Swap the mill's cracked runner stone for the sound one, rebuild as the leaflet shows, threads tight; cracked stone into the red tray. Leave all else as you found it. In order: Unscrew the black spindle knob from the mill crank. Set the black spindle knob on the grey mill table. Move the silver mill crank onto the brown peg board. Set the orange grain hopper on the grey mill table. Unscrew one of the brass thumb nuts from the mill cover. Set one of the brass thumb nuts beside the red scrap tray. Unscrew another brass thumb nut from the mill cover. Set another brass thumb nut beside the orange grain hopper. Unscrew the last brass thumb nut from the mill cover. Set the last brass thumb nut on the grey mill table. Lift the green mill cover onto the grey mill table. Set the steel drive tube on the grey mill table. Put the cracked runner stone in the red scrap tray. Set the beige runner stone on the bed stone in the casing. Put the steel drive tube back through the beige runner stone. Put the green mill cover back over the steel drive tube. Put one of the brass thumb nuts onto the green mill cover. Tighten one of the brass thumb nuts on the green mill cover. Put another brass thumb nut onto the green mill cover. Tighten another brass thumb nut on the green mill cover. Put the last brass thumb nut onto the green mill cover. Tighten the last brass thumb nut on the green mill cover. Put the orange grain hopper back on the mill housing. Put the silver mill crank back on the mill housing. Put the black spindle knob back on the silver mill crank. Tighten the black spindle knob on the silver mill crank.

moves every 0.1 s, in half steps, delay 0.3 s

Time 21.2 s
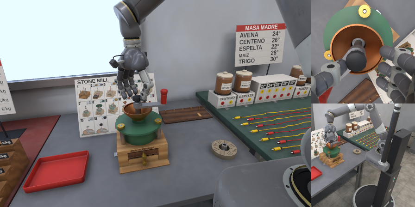C527 R483566400499600501430499572052t500461676i530535678m500536678r470536678e550462336

R504500492502600499500
R502500493502598499500t500501500
R502500493502598499500t500499500
R503500495500576500500
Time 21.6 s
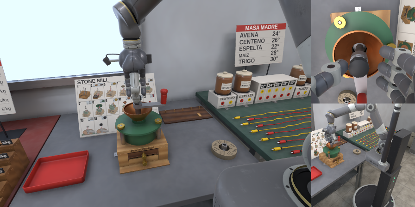C527 R483566398500600503509497600049t500463676i530535678m500536678r470536678e547461330

R502500496500536500500
hold
hold
R500498500500456500500
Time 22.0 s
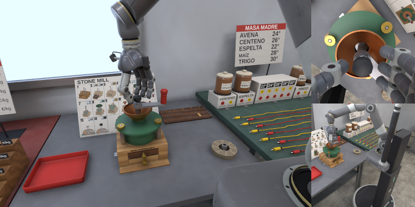C527 R484566397502600502559497581050t500463676i530535678m500536678r470536678e545461328

R500498500500414500500
R500500500498402501500
R500500500498402501500
R500500500498400501500
